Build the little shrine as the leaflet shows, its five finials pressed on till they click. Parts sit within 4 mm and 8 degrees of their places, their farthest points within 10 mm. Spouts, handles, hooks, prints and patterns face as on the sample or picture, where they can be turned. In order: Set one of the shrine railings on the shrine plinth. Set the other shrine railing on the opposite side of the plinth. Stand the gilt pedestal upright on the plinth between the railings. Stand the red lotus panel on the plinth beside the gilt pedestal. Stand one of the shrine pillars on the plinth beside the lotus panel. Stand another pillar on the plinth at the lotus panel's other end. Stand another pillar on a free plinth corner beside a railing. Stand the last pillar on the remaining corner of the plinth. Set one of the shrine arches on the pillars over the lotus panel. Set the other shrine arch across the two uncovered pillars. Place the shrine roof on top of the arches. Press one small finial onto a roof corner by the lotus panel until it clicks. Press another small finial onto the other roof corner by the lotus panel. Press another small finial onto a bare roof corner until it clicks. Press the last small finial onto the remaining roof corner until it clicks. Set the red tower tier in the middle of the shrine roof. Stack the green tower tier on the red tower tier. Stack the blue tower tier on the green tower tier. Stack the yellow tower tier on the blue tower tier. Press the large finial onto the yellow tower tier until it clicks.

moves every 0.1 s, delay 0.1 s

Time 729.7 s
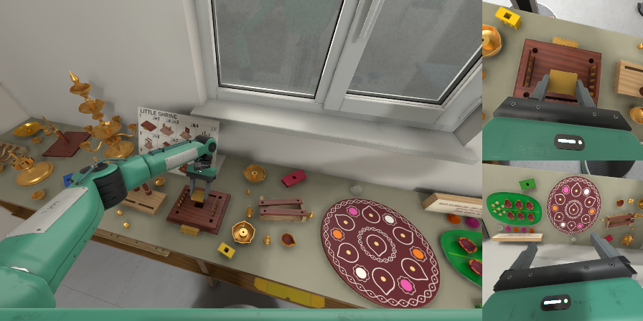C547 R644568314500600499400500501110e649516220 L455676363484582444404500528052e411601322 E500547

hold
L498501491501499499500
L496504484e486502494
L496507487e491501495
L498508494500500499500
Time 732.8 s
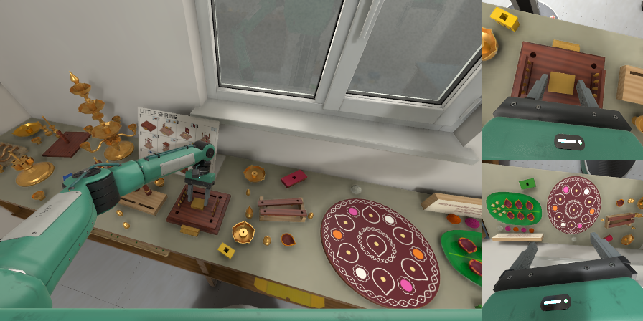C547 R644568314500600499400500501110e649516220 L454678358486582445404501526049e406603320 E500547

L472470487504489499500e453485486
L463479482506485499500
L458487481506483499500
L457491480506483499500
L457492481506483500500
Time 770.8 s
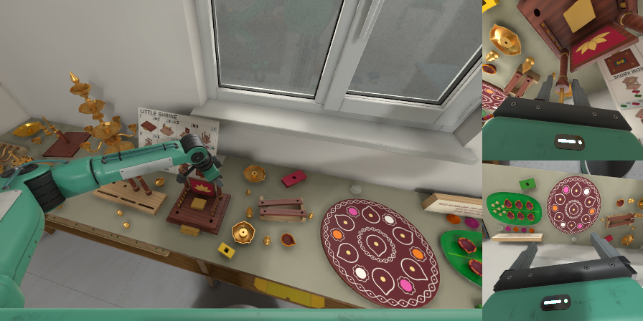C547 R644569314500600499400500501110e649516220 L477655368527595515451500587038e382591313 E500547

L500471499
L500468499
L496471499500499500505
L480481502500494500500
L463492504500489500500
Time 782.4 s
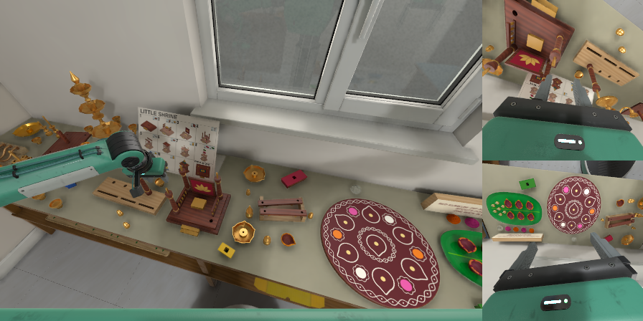C547 R644568314500600499400500501110e649516221 L426638358501595530400501502043e350578286 E500547

L459494525
L460494525
L460495526501500501500
L461496525
L469500520
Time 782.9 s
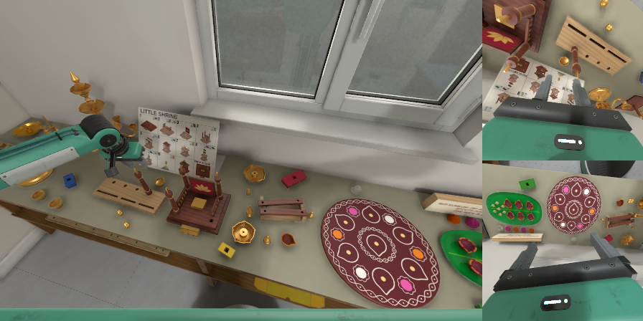C547 R644568314500600499400500501110e649516221 L404635373501595530400500502043e347575282 E500547

L478503513
L489503505e501499502
L496500501e500497501
hold
hold
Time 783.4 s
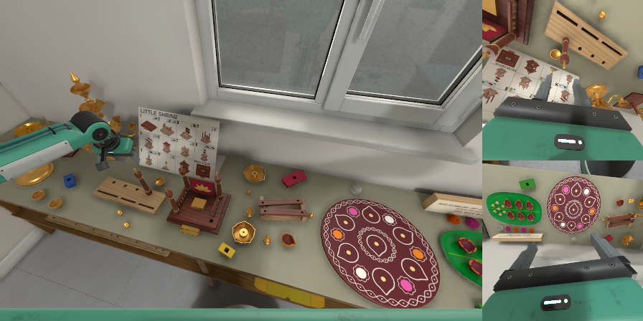C547 R644568314500600499400500501110e649516221 L396636378501595530400500502043e347574282 E500547

hold
hold
L500509498500499500500
L500519498
L500527499
L500531499501500500500
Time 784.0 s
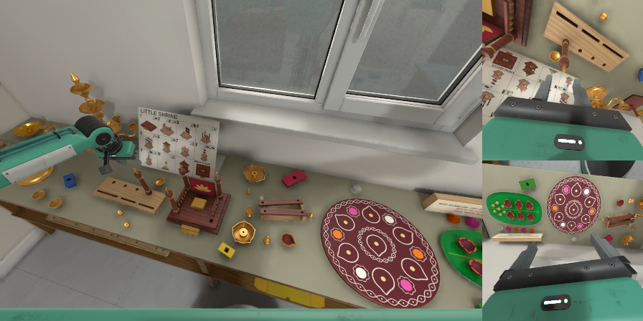C547 R644568314500600499400500501110e649516221 L396642378500595530400500501043e347575282 E500547

L500532499
L499530498
L499522498
L500513499
hold
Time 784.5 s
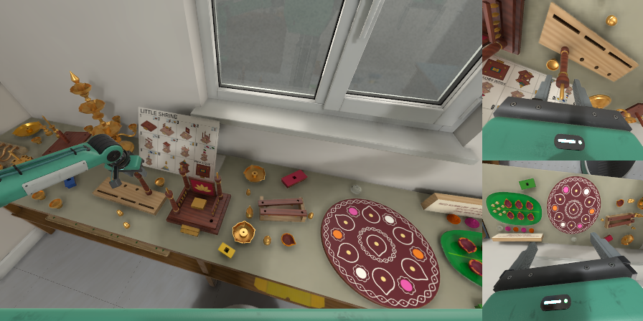C547 R644568314500600499400500501110e649516221 L396657378500595531400500501043e349581283 E500547

L500500499
L500499499500500500460
L500499499500500500460
L500499499500500500472
hold
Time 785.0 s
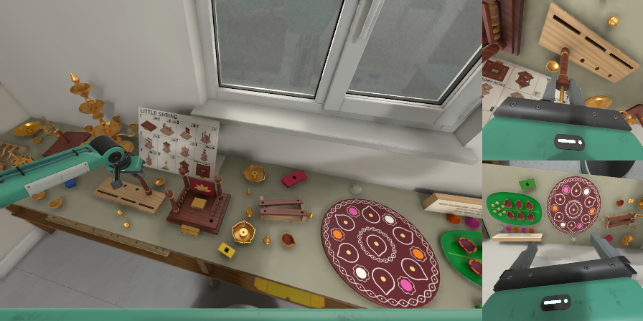C547 R644568314500600499400500501110e649516221 L397658378500595531400500501024e350582283 E500547

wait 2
L499494499
L499488499
L500481499e498491501
L500475499
L501465499
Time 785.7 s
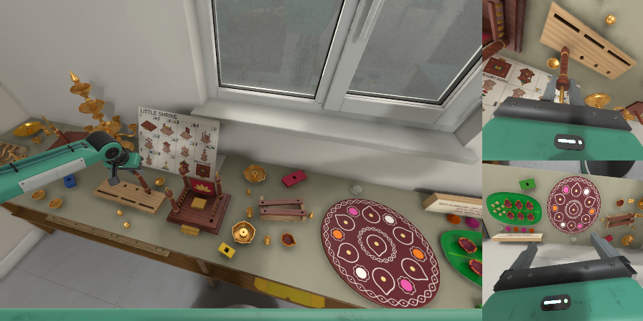C547 R644568314500600499400500501110e649516221 L397652378500595531400500501024e349579282 E500547

L504458499
L515455498
L528460497
L541475496e510495519
L550491495
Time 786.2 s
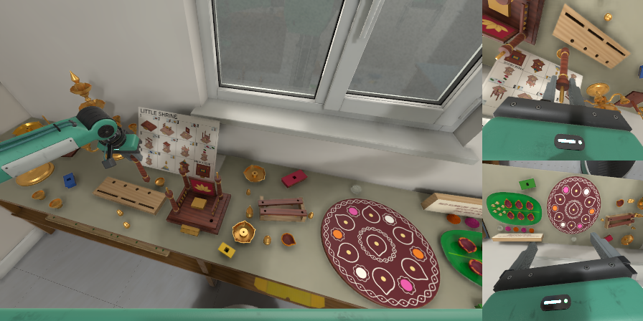C547 R644568314500600499400500501110e649516221 L405631377500595531400500501024e348574284 E500547

L554502493
L554507491
L552508486
L549508479e519509521
L546508472
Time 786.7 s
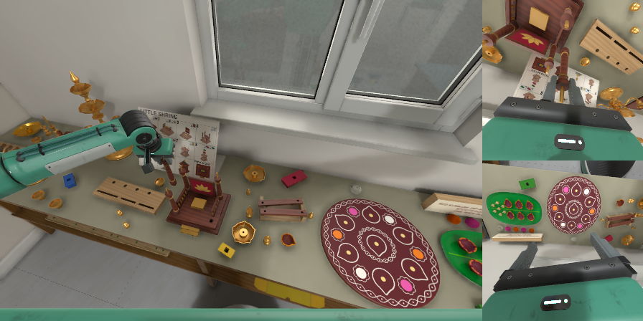C547 R644568314500600499400500501110e649516220 L434633371500595531400500501024e358578297 E500547

L543507467500500499500
L539508462
L536510460
L535514460
L532519463e519516511
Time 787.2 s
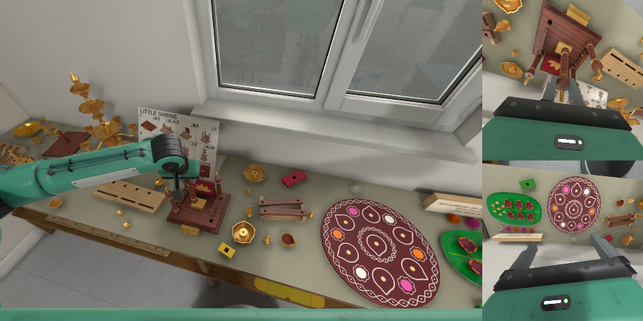C547 R644568314500600499400500501110e649516221 L456638352501595531400500501024e366584304 E500547

L521522474
L511521486
L503513494
hold
hold
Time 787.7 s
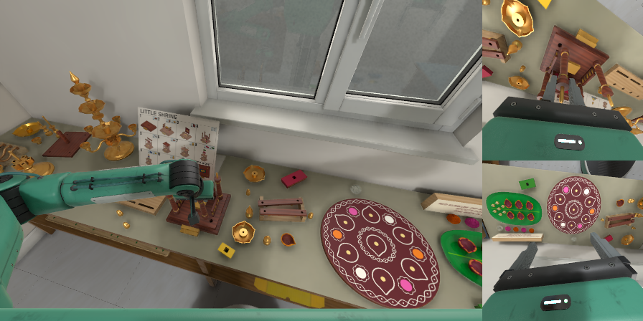C547 R644568314500600499400500501110e649516221 L464648343501595531400501501024e372592306 E500547

L499499499
L500499499
L504500498
L508501497
L510503497
L509505498
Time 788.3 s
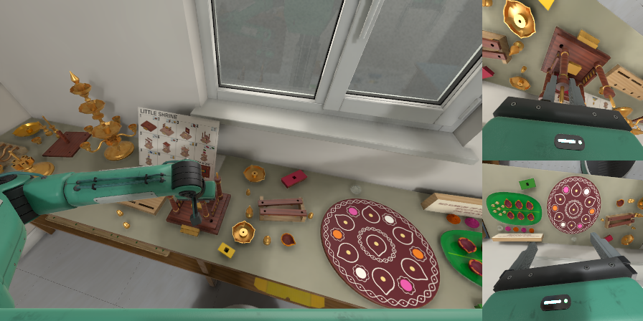C547 R644568314500600499400500501110e649516221 L466648342501595531400501501024e374593307 E500547

L505505498
L501505498
L499505499
L499504499
L499504499
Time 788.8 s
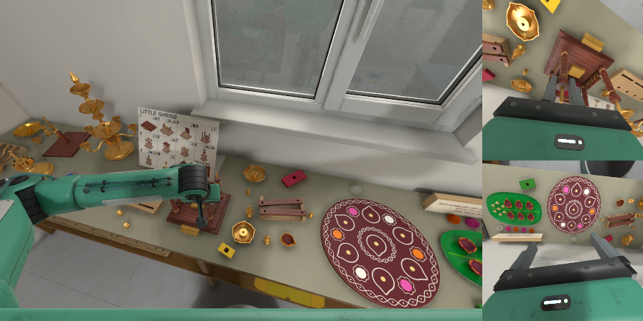C547 R644568314500600499400500501110e649516221 L469652342501595531400501501024e376595308 E500547

L499505499
L499507499
L499509499
L499510499
L498510499
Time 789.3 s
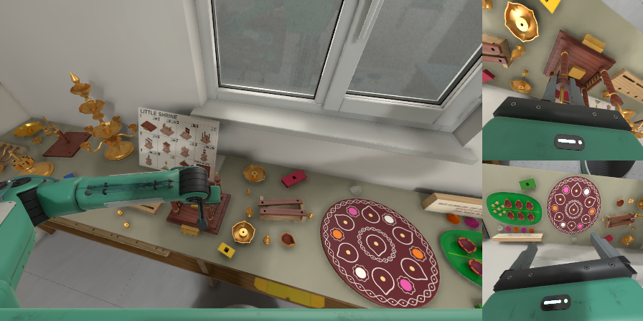C547 R644568314500600499400500501110e649516221 L469654342501595531400501501024e377596308 E500547

hold
hold
hold
L499509499499500501500
L499512500
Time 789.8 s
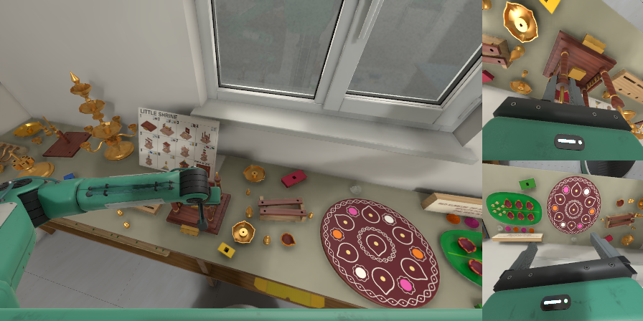C547 R644568314500600499400500501110e649516221 L469655342501595531400501501024e377597308 E500547

L499513499e503502501
L499513499
hold
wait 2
L499506498
L499501498498500500510
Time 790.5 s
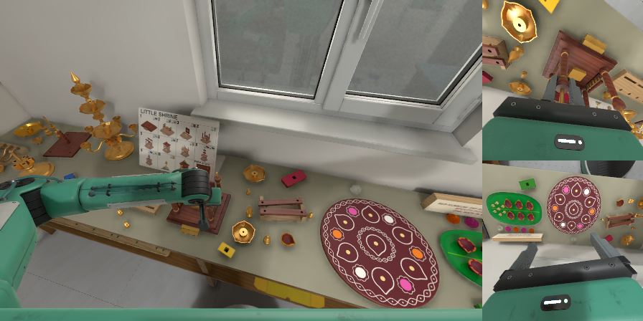C547 R644569314500600499400500501110e649516222 L469656343500595531400500501024e377597309 E500547

L499500499498500500506
L499499499
hold
L499497498
L499492499
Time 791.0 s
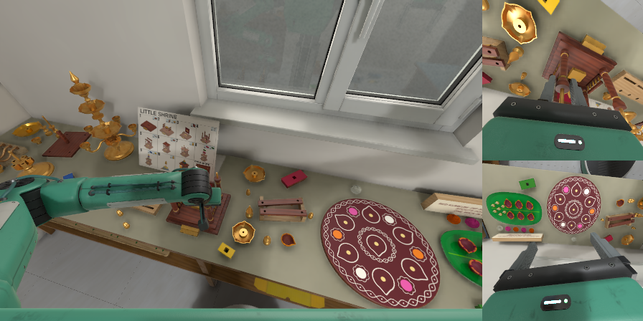C547 R644568314500600499400500501110e649516221 L469656342500595530400500501030e377597308 E500547

L499486501
L499483501
L499484500
L499490499
L499496499
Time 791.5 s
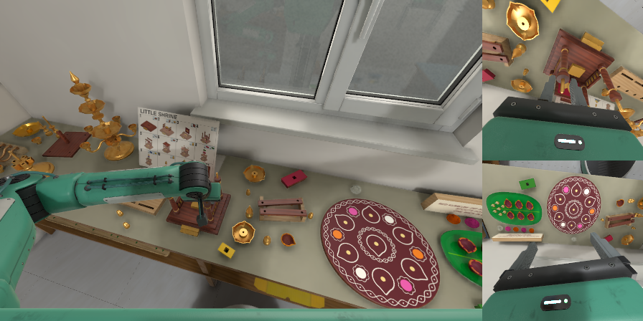C547 R644568314500600499400500501110e649516221 L469650342500596530400500501030e377594309 E500547

hold
L499500499500500500470
hold
hold
hold
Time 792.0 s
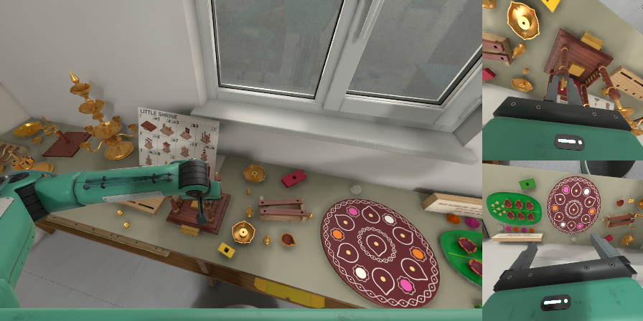C547 R644568314500600499400500501110e649516221 L469649342500596530400500501007e377594309 E500547

hold
L499502499
L499505499
L499509499
L499513499
L499517499
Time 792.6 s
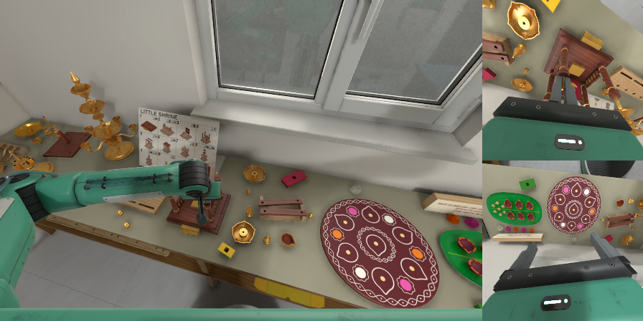C547 R644569314500600499400500501110e649516221 L469649343500595530400500501006e377594310 E500547

L499519499
L498520499
hold
L498520499
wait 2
L498510499
L499502499499499500514e500498502
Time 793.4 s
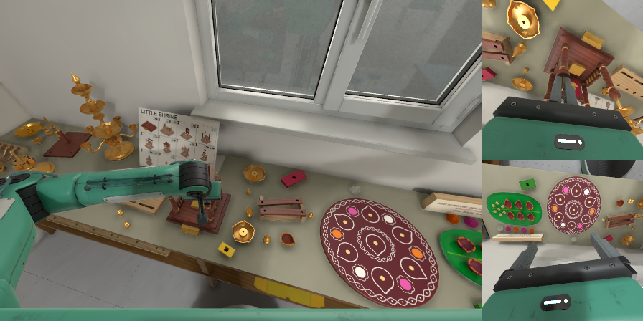C547 R644569315500600499400500501110e649516223 L469649344500595531400500501006e377594311 E500547

L499500499
hold
hold
hold
hold
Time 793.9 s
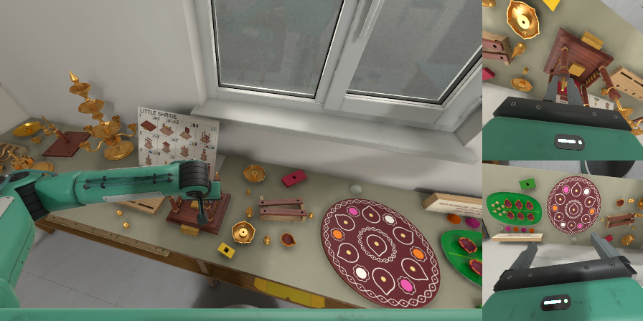C547 R644568314500600499400500501110e649516221 L469649342500595530400499500020e377593310 E500547

hold
hold
hold
L499493499
L499485499
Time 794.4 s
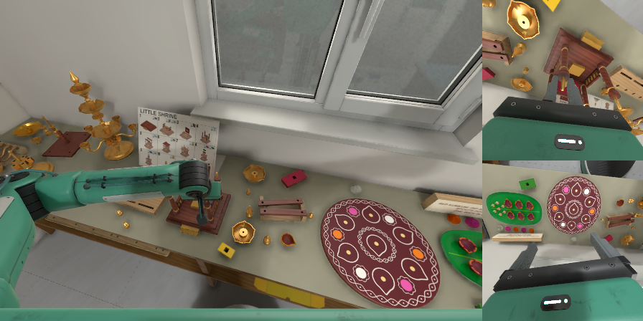C547 R644568314500600499400500501110e649516221 L469649342500595530400500500020e377593310 E500547

L499478499
L501474499500501500514
L508476502499506500500
L517483504499511500500
L524496506499514500500
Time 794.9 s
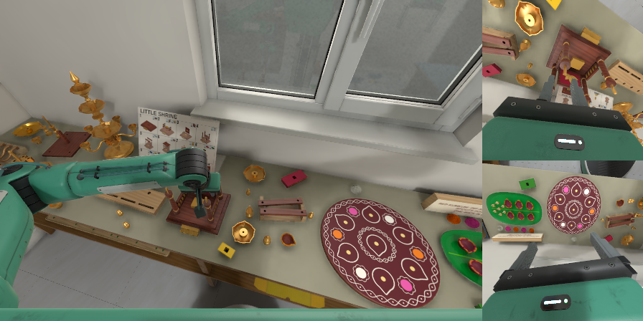C547 R644568314500600499400500501110e649516221 L471638343501595530400500504034e378589312 E500547

L527507507499516500500e520499513
L528513507499518500500
L528514506499518500500
L528514506499518500500
L528514506499518500500
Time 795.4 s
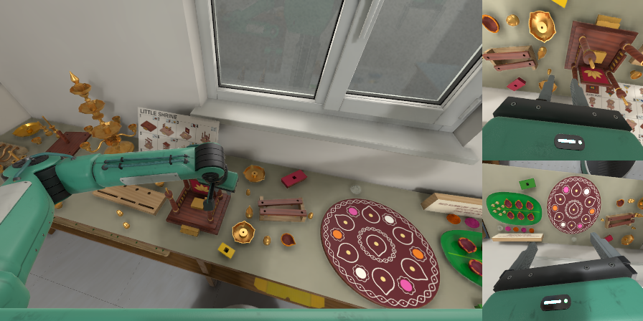C547 R644568314500600499400500501110e649516221 L486641346509596526406499534034e388589318 E500547

L528514506499517500500
L528514507499517500500
L528514506500518500500
L528514506500518500500e525501509
L528514506499518500500
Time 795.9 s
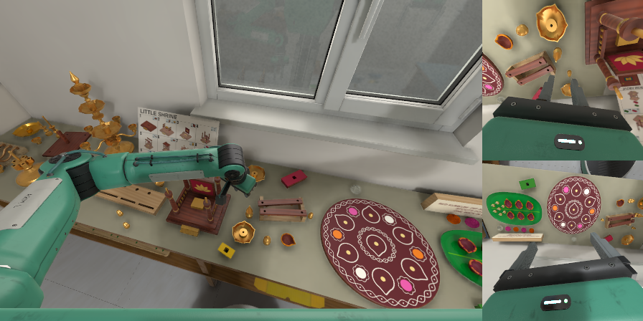C547 R644568314500600499400500501110e649516220 L502649350516597520422499563034e400592323 E500547

L528513506499517500500
L528514506500517500500
L528514506500518501500
L527514506500518501500
L527513506499517500500
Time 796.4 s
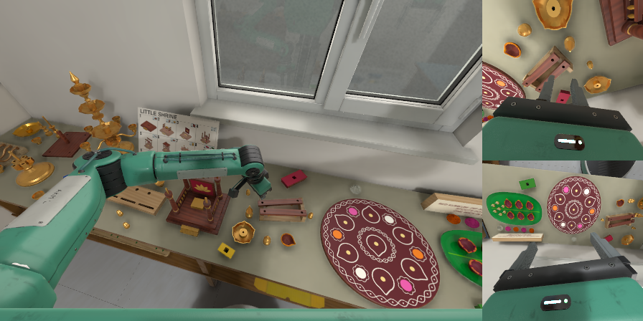C547 R644568314500600499400500501110e649516220 L517658354520597513448500585034e415593327 E500547

L527513506500517501500
L527514506500518501500
L527514506500518501500
L526513506500517500500e535501500
L521510505500514500500
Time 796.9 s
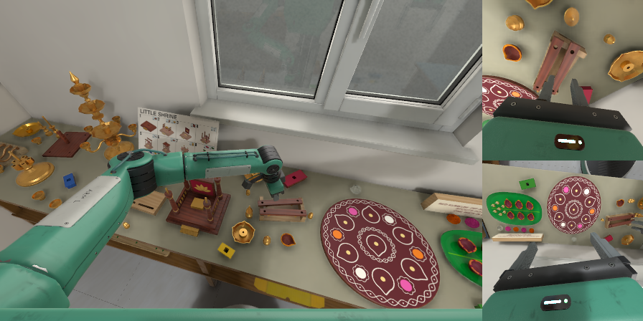C547 R644568314500600499400500501110e648516220 L533666358521598504479500598034e433596328 E500547

L514506504501510500500
L507503501501505500500
hold
hold
hold
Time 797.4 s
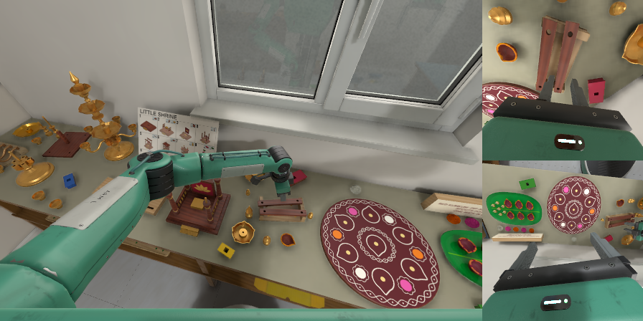C547 R644568314500600499400500501110e648516220 L540670359521598501495500600034e442596327 E500547

L499508499500500500500
L499519498500501500500
L499527497
L498528498500501500500
L498522499
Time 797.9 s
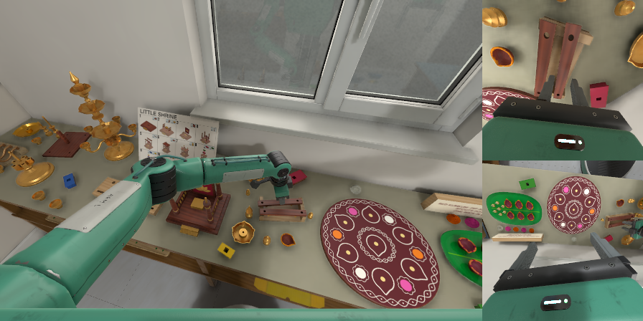C547 R644569314500600499400500501110e648516220 L540677359521598501495500600034e444600325 E500547

L499513499
hold
L499500498
L499499499500500500466
hold
